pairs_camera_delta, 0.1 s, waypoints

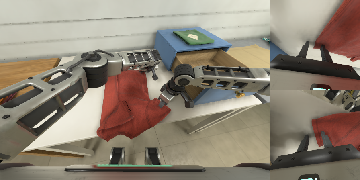R 155 68 484, -6 57 82, -74 53 -42, 42. L 70 -133 640, -10 10 99, -98 14 -11, 40. Base. Head 0 52. Camera 1217, 0 -62 -78

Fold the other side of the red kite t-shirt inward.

R: position x=+0 y=+0 z=+0 grip=-9 | L: position x=+0 y=+0 z=+1 rotation rx=+0.0 ry=+0.2 rz=+0.2 grip=-7 | base forward=+0 left=+0 turn_left=+0.0 | head pan=-0.2 tilt=-0.2
